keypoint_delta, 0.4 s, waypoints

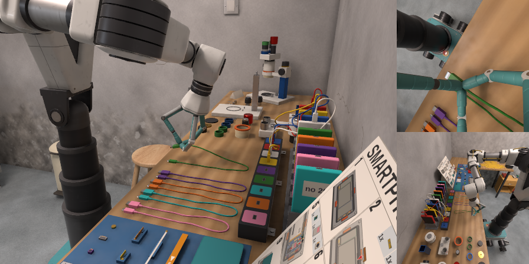R -63 384 838, -32 94 9, 90 34 -26, 2, tips 0 -7 165, 6 2 168, -8 3 167. Base. Camera 409, 0 36 93, 100 1 0

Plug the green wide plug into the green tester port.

R501489500503501499495498501t500501500i493497496m507498496 B500500500
